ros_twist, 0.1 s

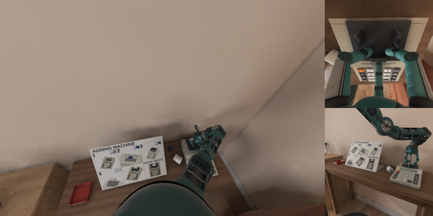R 499 -238 86, 0 0 -100, -32 -95 0, 36, tips 0 -26 153, 23 13 152, -23 13 152. Base. Head 3 45. Camera 111 4 858, 71 3 -70, 4 -100 0

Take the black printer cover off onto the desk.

twist: {linear: {x: 0.000, y: 0.000, z: 0.000}, angular: {x: 0.00, y: 0.00, z: 0.00}}
gripper: {position: 0.027}
thumb: {thumb_x: 0.000, thumb_y: 0.020, thumb_z: 0.000}
index: {index_x: -0.020, index_y: -0.020, index_z: 0.000}
middle: {middle_x: 0.020, middle_y: -0.010, middle_z: 0.000}
cmd_vel: {linear: {x: 0.000, y: 0.000}, angular: {z: 0.00}}
head: {pan: 0.00, tilt: 0.00}
